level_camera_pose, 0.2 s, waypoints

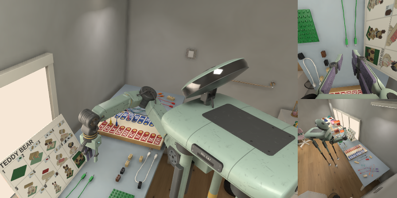R -217 829 918, -1 99 11, -92 -5 40, 26. Base. Camera 1749, 3 47 88, 100 -7 0
R446707480499599511408495540026 B500500500

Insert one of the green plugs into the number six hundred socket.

R444717475506598519406499535026
